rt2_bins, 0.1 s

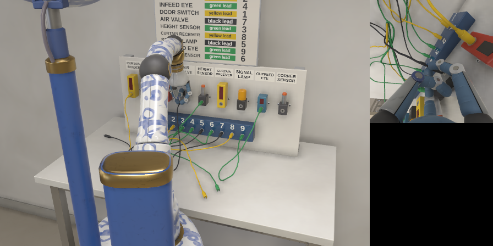R 661 -63 219, 17 -7 -98, 92 -35 18, 13, tips 0 28 100, 7 -3 141, -8 -3 141. Base. Camera -794 -107 781, 91 2 -41, 1 -100 -2

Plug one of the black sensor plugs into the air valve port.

0 129 127 128 124 120 128 233 128 128 128 128 128 128 128 128 128 128 128 128
